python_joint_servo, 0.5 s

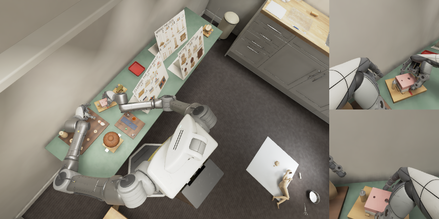R joints 32 16 -56 72 3 -47 94, 691 -11 813, 9 45 -89, 96 -29 -4, 38, tips 13 14 134, 18 87 136, 7 48 68, -11 46 60. L joints 40 42 -63 85 67 -24 38, 672 115 865, -16 -57 -80, -96 27 0, 63, tips 10 3 134, 16 -105 135, 7 -47 80, -11 -43 71. Torso joints 866. Base. Camera 147 204 2151, 12 -37 -92, -69 -70 19
right.servo_j([0.567, 0.277, -0.975, 1.263, 0.057, -0.828, 1.642])
right.gripper.move(0.038)
right.move_thumb(0.013, 0.014, 0.134)
right.move_index(0.018, 0.087, 0.136)
right.move_middle(0.007, 0.048, 0.068)
right.move_ring(-0.011, 0.046, 0.060)
left.servo_j([0.694, 0.725, -1.093, 1.476, 1.172, -0.421, 0.662])
left.gripper.move(0.063)
left.move_thumb(0.010, 0.003, 0.134)
left.move_index(0.016, -0.105, 0.135)
left.move_middle(0.007, -0.047, 0.080)
left.move_ring(-0.011, -0.043, 0.071)
torso.move(0.866)
base.move(0.000, 0.000, 0.000)

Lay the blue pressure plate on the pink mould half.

right.servo_j([0.568, 0.290, -0.969, 1.304, 0.069, -0.859, 1.634])
right.gripper.move(0.045)
right.move_thumb(0.012, 0.008, 0.134)
right.move_index(0.017, 0.093, 0.136)
right.move_middle(0.007, 0.048, 0.078)
right.move_ring(-0.011, 0.044, 0.070)
left.move_thumb(0.009, 0.003, 0.134)
